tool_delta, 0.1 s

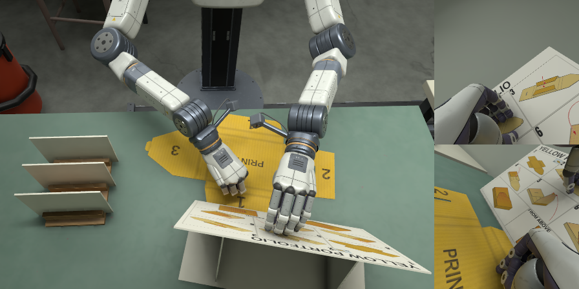R 85 820 361, 25 96 -13, 58 -25 -78, 0, tips 21 43 81, 22 44 123, 6 43 74, -10 40 67, -22 38 60. L 127 639 207, -23 66 -72, 21 75 62, 21, tips 15 -29 124, 21 -65 125, 4 -66 125, -13 -68 123, -27 -67 109. Camera 832, 3 86 51, 100 -3 0

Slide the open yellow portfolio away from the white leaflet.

R498484528511502502500t500501500i498490495m500500500r500500500l500500501 L496505516498501500504t500500500i500500501m499492503r500502500l500500500
